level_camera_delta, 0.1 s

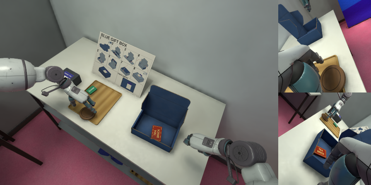R 309 736 241, 12 97 22, -86 -1 52, 23, tips 21 28 153, 23 89 154, 8 54 93. L -277 824 493, 1 100 1, -96 1 27, 89, tips 22 1 154, 30 -135 151, 6 -81 144. Camera 883, 5 80 60, 100 -7 0

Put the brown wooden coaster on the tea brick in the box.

R500500500500500500499t500501500i500500500m500500500 L500500500500500500529t500512499i500506502m500457510
